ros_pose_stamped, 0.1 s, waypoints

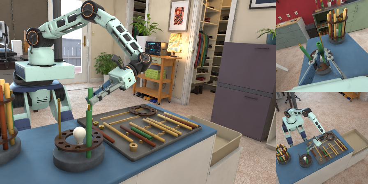R 597 4 906, 1 -88 -47, -100 -1 1, 16. Base. Camera 1232 -363 1131, -71 66 -25, 67 74 7
pose: {position: {x: 0.5970, y: 0.0036, z: 0.9061}, orientation: {x: 0.612, y: -0.601, z: 0.362, w: 0.365}}
gripper: {position: 0.0160}
base: {forward: 0.0000, left: 0.0000, turn_left: 0.000}

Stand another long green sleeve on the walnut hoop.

pose: {position: {x: 0.5979, y: 0.0043, z: 0.8687}, orientation: {x: 0.610, y: -0.603, z: 0.364, w: 0.363}}
gripper: {position: 0.0000}
base: {forward: -0.0005, left: -0.0003, turn_left: 0.000}
